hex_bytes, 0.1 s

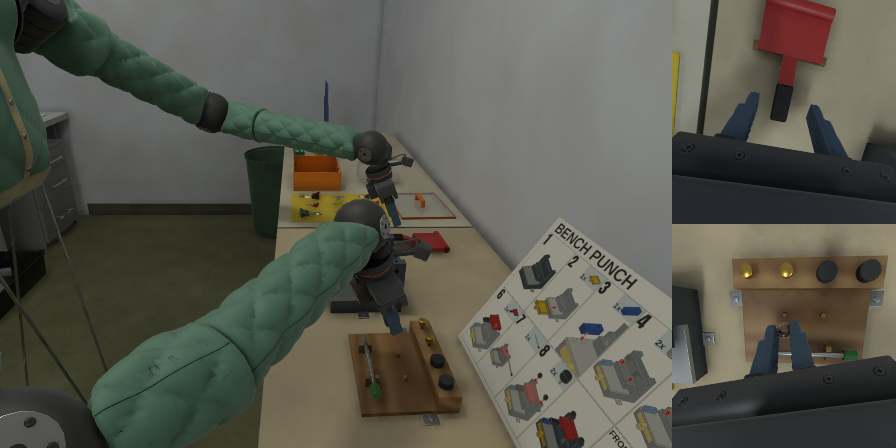R 117 481 651, 33 94 10, 30 0 -95, 15. L 177 480 1134, 37 93 3, 8 0 -100, 57. Base. Camera 1349, 1 41 91, 100 -3 0

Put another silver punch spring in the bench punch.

8416E67D38217FB7A6E2D8008008008008008007BB800800800
